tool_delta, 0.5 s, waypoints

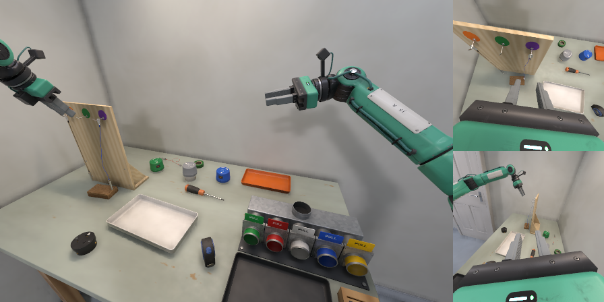R 129 109 555, -97 20 14, 8 -29 95, 30. L -533 160 591, 13 82 55, 95 6 -32, 34. Base. Head 4 27. Camera 578, 0 46 89, 100 0 0

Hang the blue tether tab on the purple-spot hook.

done
